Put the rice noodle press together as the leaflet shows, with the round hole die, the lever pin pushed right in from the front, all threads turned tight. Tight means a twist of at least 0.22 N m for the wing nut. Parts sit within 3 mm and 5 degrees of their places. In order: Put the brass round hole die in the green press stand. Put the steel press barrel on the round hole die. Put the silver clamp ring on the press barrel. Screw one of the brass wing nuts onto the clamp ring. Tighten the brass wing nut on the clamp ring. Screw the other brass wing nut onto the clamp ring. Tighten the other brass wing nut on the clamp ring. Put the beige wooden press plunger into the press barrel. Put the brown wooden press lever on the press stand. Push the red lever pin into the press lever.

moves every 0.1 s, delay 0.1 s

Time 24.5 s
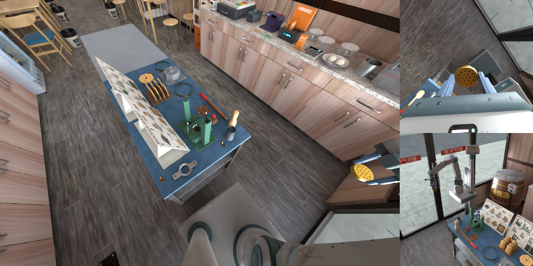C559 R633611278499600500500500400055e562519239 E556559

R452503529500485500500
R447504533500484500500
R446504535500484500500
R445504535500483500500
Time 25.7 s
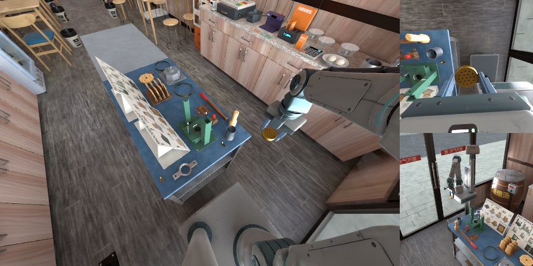C559 R569616320500600499562499422055e551519242 E556559

R445503535501483501500
R445503535501483500500
R446504535500483500500
R446504535500484500500
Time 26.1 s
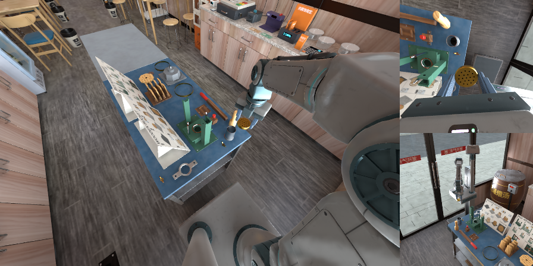C559 R546618335500600500579500439055e544522253 E556559

R445504535500484501500
R445504535501483501500
R446504535501483501500
R446504535501483500500
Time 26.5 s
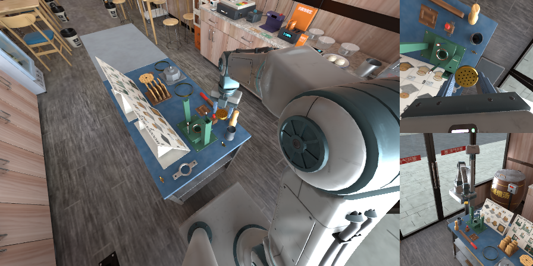C559 R524620350500600499591500460055e537529266 E556559

R447507535500484500500
R451518532500485501500
R458531528501487501500e476534531
R472542518501492500500
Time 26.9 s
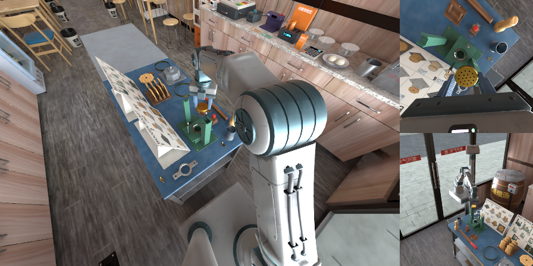C559 R503625363500600499598500481055e529541280 E556559

R485547509501496500500
R496545503
R500539500
R501529499
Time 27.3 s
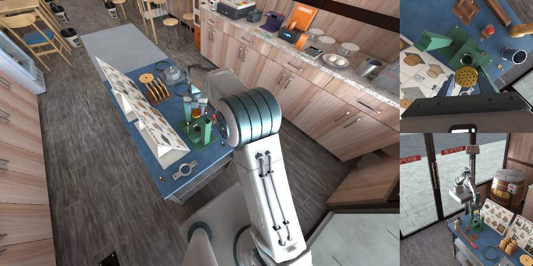C559 R497644367500600500599500487055e522551289 E556559

R501520499
R501511500
R501506500
hold
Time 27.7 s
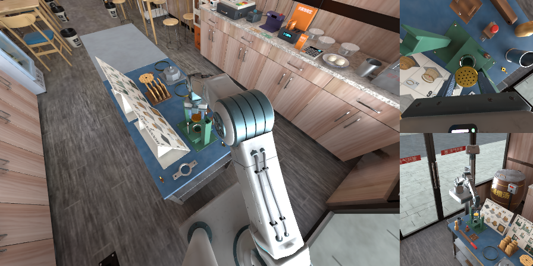C559 R497652367500600500599500487055e522555291 E556559

hold
hold
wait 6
R502509500
R503520500
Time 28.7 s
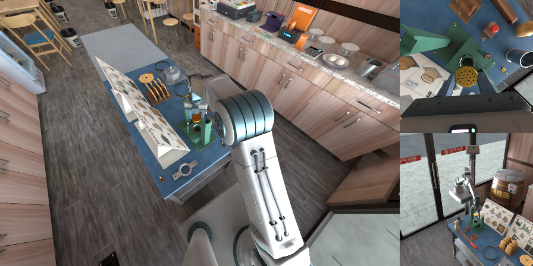C559 R497652367500600500599500486055e522555291 E556559

R503527500
R502527501
R501527500
R501528500
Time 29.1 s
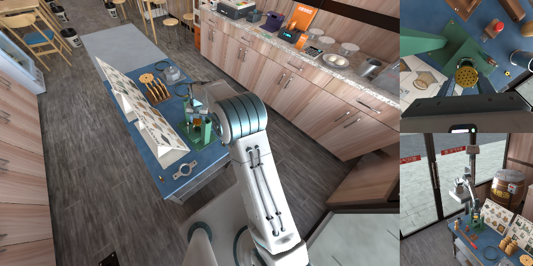C559 R499663368500600500599500486055e521559294 E556559

R500528500
R500526500
R500521500
R500514500
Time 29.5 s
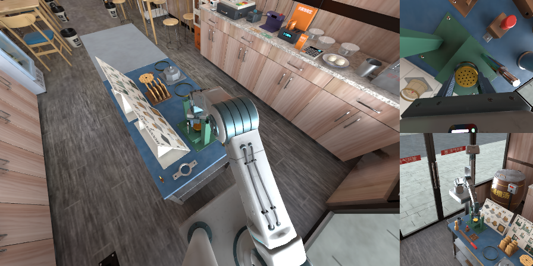C559 R499675368500600500599500487055e520565298 E556559

R500508500
R500505500
hold
hold
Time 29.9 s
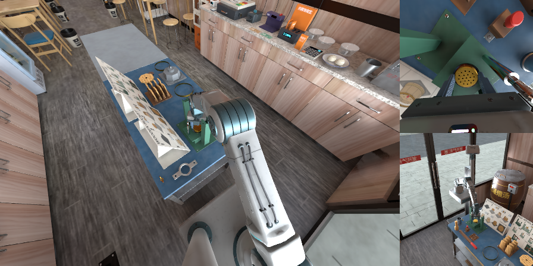C559 R499678368500600500599500486055e520567299 E556559

hold
R500502499
R500502498
hold
hold
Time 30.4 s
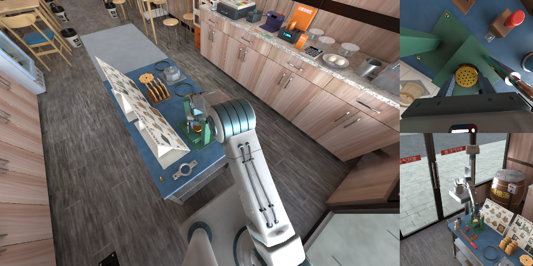C559 R499678367500600500599500487055e520567299 E556559

hold
R500501498
R501501497
hold
hold
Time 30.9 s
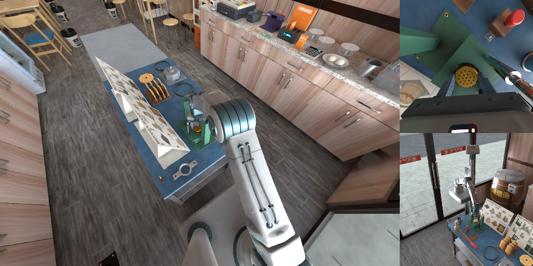C559 R499678367500600500599500487055e520567299 E556559

R501502498499500500511
hold
hold
hold
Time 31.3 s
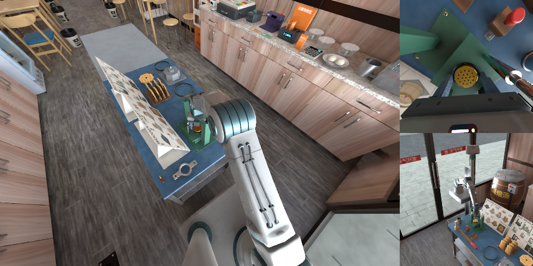C559 R499679367500600500599500487066e520567299 E556559

R500498499
R500487499
R500472500
R503455500
R506445499500499500500
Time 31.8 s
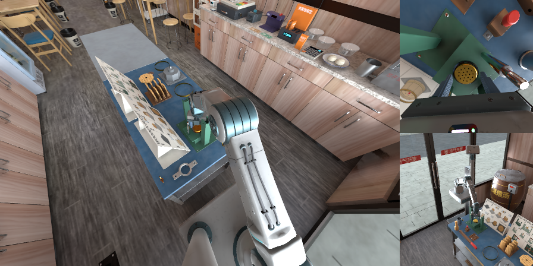C559 R499674367500600500599500487066e520564297 E556559

R512439499
R519440498500499500503
R532447497500498500500
R543457496500498500506
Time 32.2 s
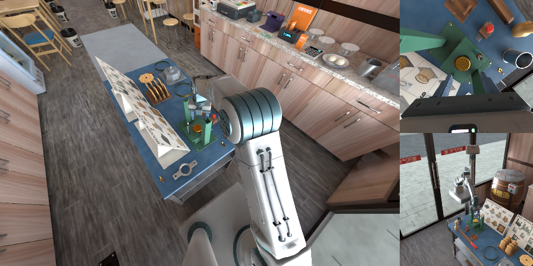C559 R503650366500600500599500487066e525552290 E556559

R554475495500497500500e523480487
R560492495500497500503
R562506495499497500500
R561514495500497500500
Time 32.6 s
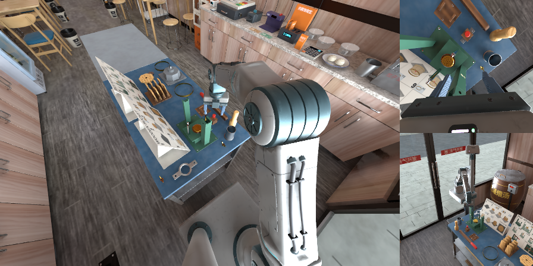C559 R524639364500600500600500491075e535543285 E556559

R554526495500497500500
R545536496500497500503
R530541497
R517539499
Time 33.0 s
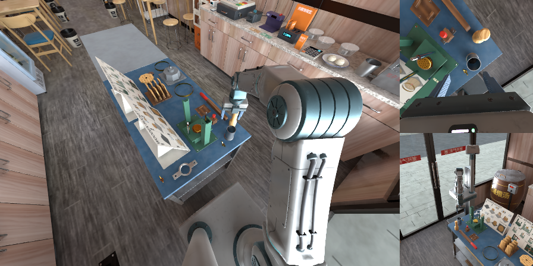C559 R546648362500600500600500496078e545543287 E556559

R506530499
R502521499
R501512500
R501506500
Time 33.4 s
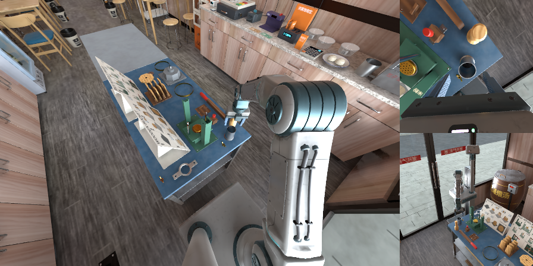C559 R550661361500600500600500496078e547548291 E556559

R500502500
hold
hold
hold
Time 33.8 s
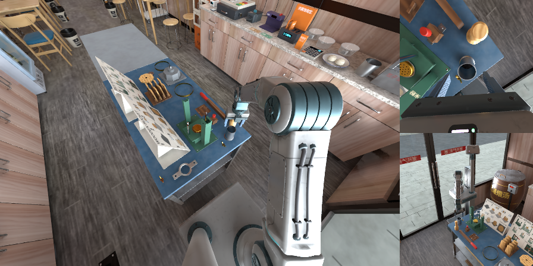C559 R550663361500600500600500496078e548549292 E556559

hold
R501511499
R501522498
R501531497
R500531498
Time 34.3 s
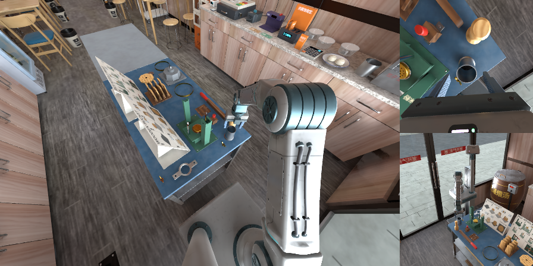C559 R551669361500600500600500496078e548551294 E556559

R500526499
R500518500
R500509500
hold
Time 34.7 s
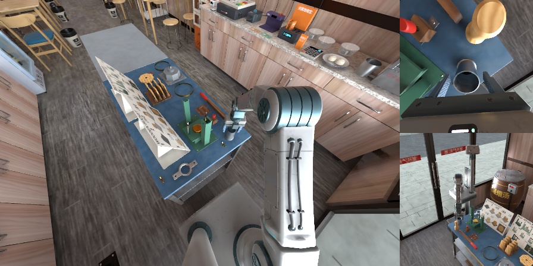C559 R551678361500600500600500496078e548557298 E556559

hold
R500500500500500500460
R500500500500500500460
R500500499500500500460
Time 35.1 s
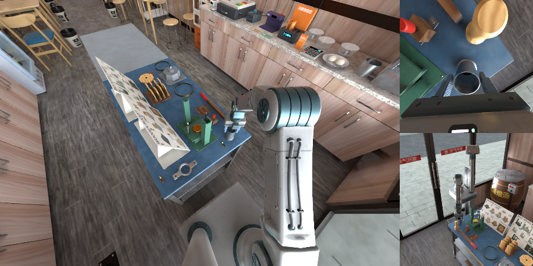C559 R551678361500600500600500496056e548557298 E556559

R500500499500500500490
R500500499500500500490
R500500500500500500490
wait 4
R500485500
R499469500
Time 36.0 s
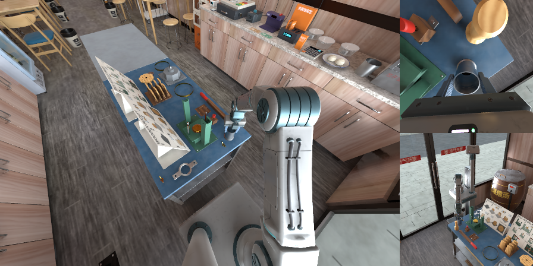C559 R551678361500600500600500496057e548557298 E556559

R498449500
R495438499
R490432501
R485432502
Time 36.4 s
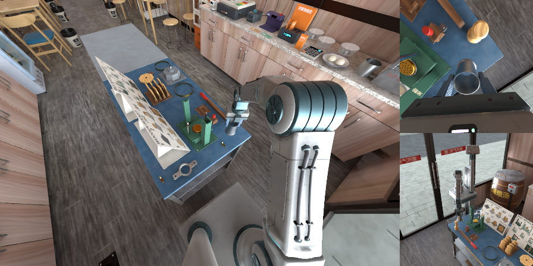C559 R549658361500600500600500496057e547548291 E556559

R479435502
R474437502500499500500e487483480
R467441503
R462447504
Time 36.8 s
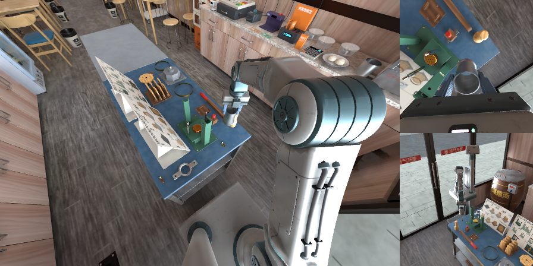C559 R540632362500600500600500497057e544539281 E556559

R463458504501500499500
R466468504
R466474503
R464480504
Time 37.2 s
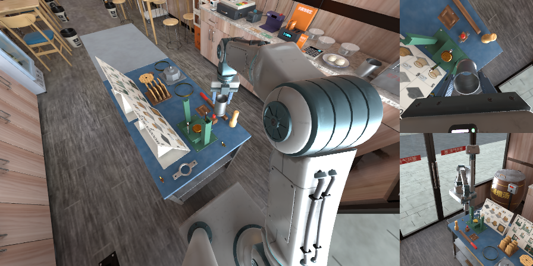C559 R525616364501600501600499497057e538537278 E556559

R455493505
R448509505
R453532505
R467551504501499500500
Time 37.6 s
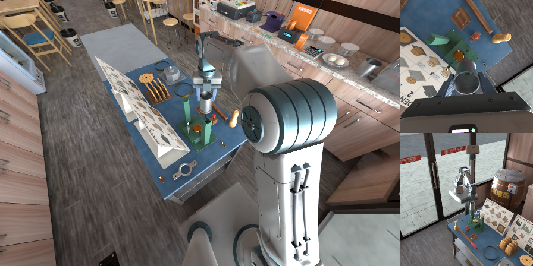C559 R507616366501600501600499497057e531541281 E556559

R482562502
R490563501
R495556500
R498547499
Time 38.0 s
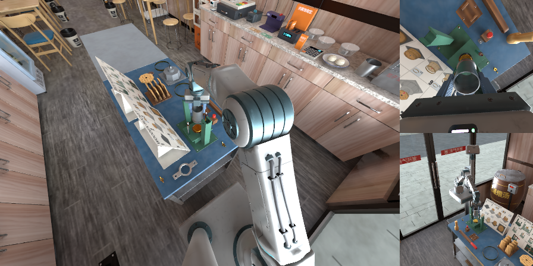C559 R499641367501600502600499498057e525548287 E556559

R500533499
R501523499
R501513500
R501507500
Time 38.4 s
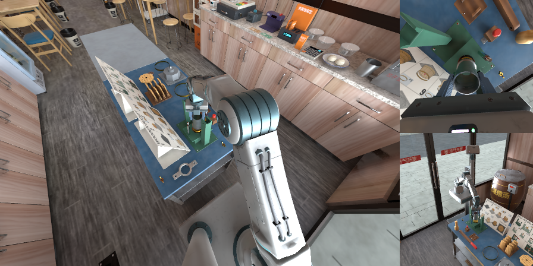C559 R498654367501600502600499498057e524554291 E556559

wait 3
R500498499
hold
hold
R500507501499501501500
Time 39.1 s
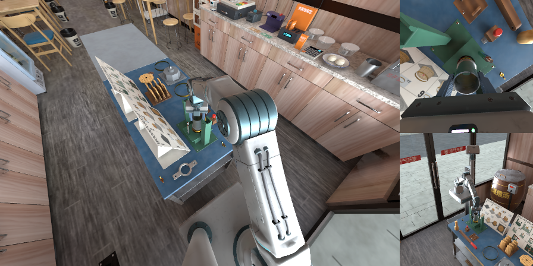C559 R499655367501600502600499498057e523555292 E556559

R500515502498501501500
R501517502
R500511501
R500506499
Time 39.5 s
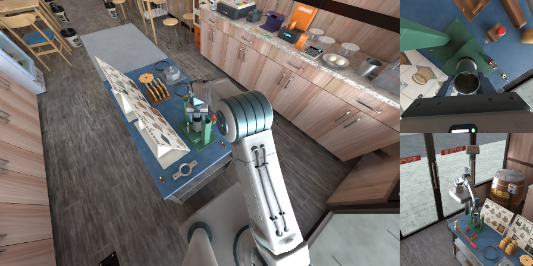C559 R499660367500600500600500497057e523558294 E556559

R500503500e496502500
hold
R500499500
hold
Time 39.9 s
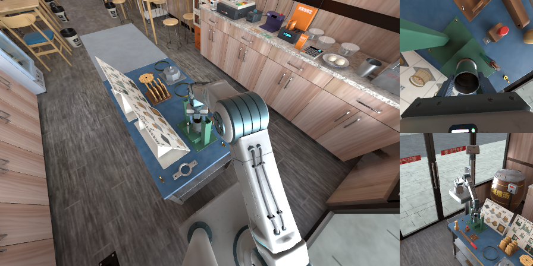C559 R499663368500600500600500497057e522559295 E556559

hold
R500500499500500500510
hold
hold
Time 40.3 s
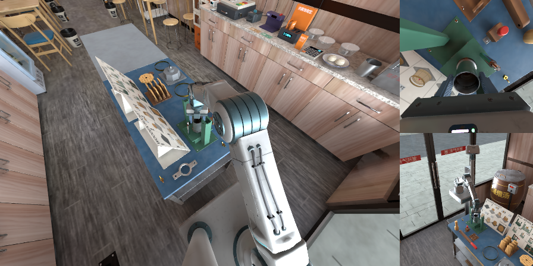C559 R498663368500600500600500497067e522559295 E556559

hold
R501492500
R501479500
R500461499500499500500
R499447496500497500500
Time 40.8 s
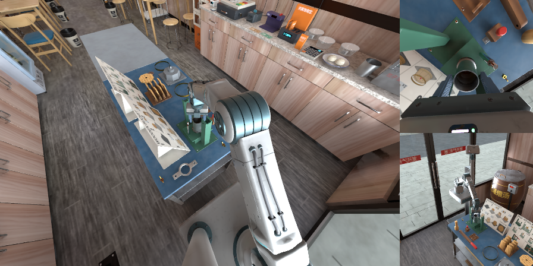C559 R499659368500600500600500497067e523558294 E556559

R498438491500493500503
R497436485501489500500
R495443478501483500500
R493456470501477500500
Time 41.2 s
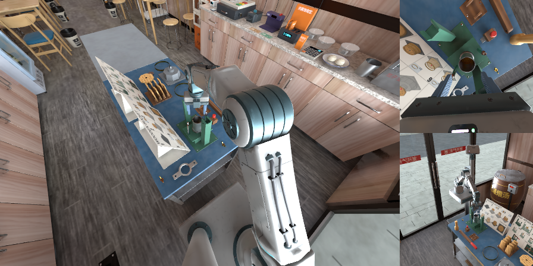C559 R498636365500600501600500506070e526547286 E556559

R491474463501472500506
R491491460502469501500
R490504459502468501500
R490510460501469501500
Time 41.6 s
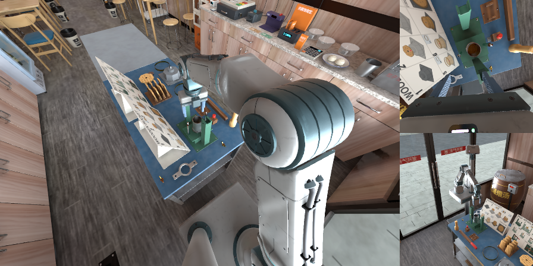C559 R494624351499600503591500541076e530535274 E556559

R489513460501469501506
R489513459501469501500
R490513459501468502503
R489513459501468502500
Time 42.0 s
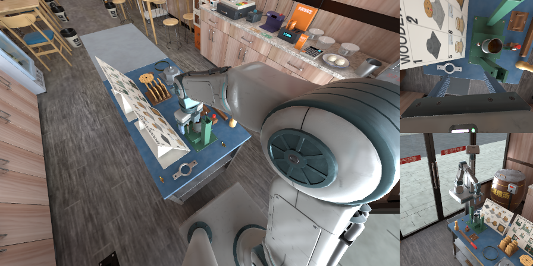C559 R490628335496600504564500577082e533529265 E556559

R490519460500469502503
R490528461500471501500
R491540465500474502500e494503504
R492551470500477502500
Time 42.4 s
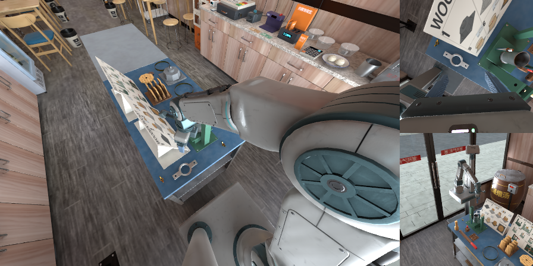C559 R485636318492600502526500597088e535527261 E556559

R494559477500483501500
R496563485500488501500
R497559491500493501503
R499551495500496501500
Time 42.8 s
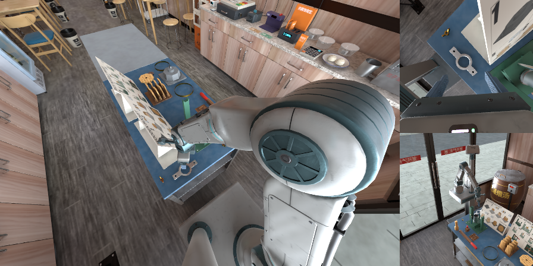C559 R482659309490600500500500600088e529533270 E556559

R499539497
R500529499
R500518500
R500510500
